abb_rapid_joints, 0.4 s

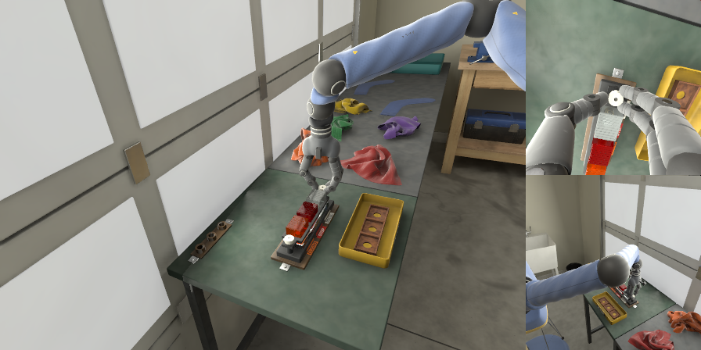R joints 128 38 -128 104 -72 25 -46, 763 -282 888, -1 -1 -100, -96 -28 1, 16, tips 0 -19 176, 15 19 178, -15 19 178. Torso joints 476. Base. Camera 373 521 1465, 52 -68 -51, -82 -57 -9
MoveAbsJ [128.4,38.0,-128.1,104.1,-71.7,25.3,-46.2], vmax, fine, tool0;
g_MoveTo 15.8;
Set_thumb [0.0,-19.4,176.3];
Set_index [15.2,19.2,178.4];
Set_middle [-15.2,18.7,178.2];
Set_torso [476.4];
Set_base [0.0,0.0,0.0];

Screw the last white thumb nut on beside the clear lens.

MoveAbsJ [128.9,38.5,-127.2,105.8,-72.2,25.4,-36.0], vmax, fine, tool0;
g_MoveTo 31.8;
Set_thumb [0.0,-26.9,176.3];
Set_index [15.2,27.5,178.3];
Set_middle [-15.2,26.9,178.1];
